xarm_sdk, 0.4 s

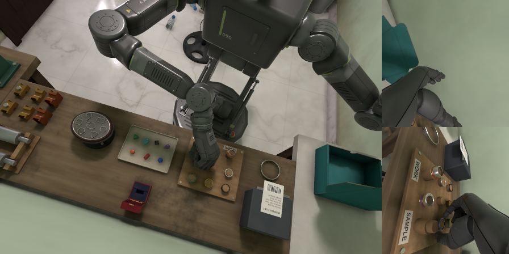R 514 80 30, 48 -14 -86, 32 95 3, 21, tips 15 22 125, 15 72 126, 6 44 74, -10 40 66, -22 39 59. L 358 385 378, 85 -51 10, -51 -77 38, 96, tips 15 12 123, 21 -106 124, 4 -106 125, -13 -107 122, -28 -104 102. Camera 686 82 685, -38 -11 -92, -48 87 9
right.set_servo_cartesian([514.0, 80.2, 30.0, 178.3, 30.2, 160.5])
right.set_gripper_position(186)
right.move_thumb(14.9, 22.0, 124.7)
right.move_index(15.3, 72.1, 125.7)
right.move_middle(6.3, 43.9, 73.7)
right.move_ring(-9.7, 40.4, 65.8)
right.move_little(-21.6, 39.4, 59.4)
left.set_servo_cartesian([358.4, 385.0, 378.0, 75.5, -66.9, 72.3])
left.set_gripper_position(850)
left.move_thumb(15.0, 11.9, 123.1)
left.move_index(21.1, -105.6, 124.2)
left.move_middle(4.0, -106.2, 125.3)
left.move_ring(-12.6, -106.9, 121.5)
left.move_little(-28.2, -104.3, 102.2)

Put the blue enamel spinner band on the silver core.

right.set_servo_cartesian([513.2, 79.9, 27.9, 178.3, 30.2, 160.4])
right.move_thumb(15.0, 22.1, 124.8)
right.move_index(15.3, 72.0, 125.6)
right.move_middle(6.3, 44.0, 73.1)
right.move_ring(-9.8, 40.5, 65.0)
right.move_little(-21.4, 39.4, 59.5)
left.set_servo_cartesian([358.4, 384.7, 378.0, 75.6, -67.0, 72.3])
